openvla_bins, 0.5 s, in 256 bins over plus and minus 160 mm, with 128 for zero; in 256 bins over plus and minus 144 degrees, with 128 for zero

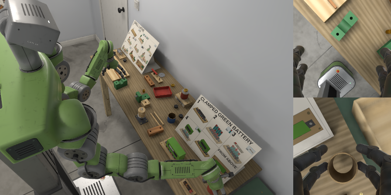R 362 450 1017, 40 59 70, 9 74 -67, 48, tips 19 -32 147, 18 32 146, -18 34 147, -18 -33 147. L -228 -165 1397, 5 53 85, 97 18 -17, 126, tips 18 74 147, 18 -74 147, -18 -74 147, -18 74 147. Base. Camera 1113, 4 -68 -74

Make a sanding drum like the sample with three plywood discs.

91 53 122 128 123 123 98 128 128 128 128 128 128 128 126 128 128 128 128 128 128 128 128 128 128 255 128 128 128 128 128 128 128 128 128 128 128 128 128 128 128
